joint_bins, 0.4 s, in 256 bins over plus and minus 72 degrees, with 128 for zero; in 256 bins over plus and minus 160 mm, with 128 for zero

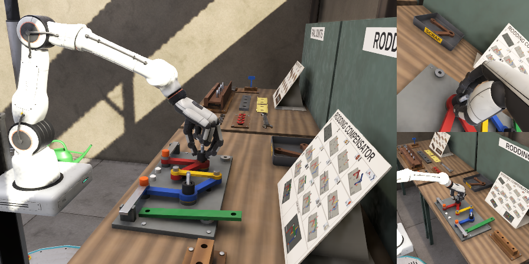R joints -3 6 107 -16 36 1, 661 40 932, 0 0 -100, 100 -4 0, 26, tips 22 43 176, 34 90 178, 9 91 178, -14 61 79, -31 59 72. Torso joints 378. Base. Camera 794 -997 1341, -13 94 -31, 99 14 2

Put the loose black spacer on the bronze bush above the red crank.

128 128 129 128 126 129 21 127 126 128 128 128 128 128 129 128 128 128 128 128 128 128 128 128 128 128
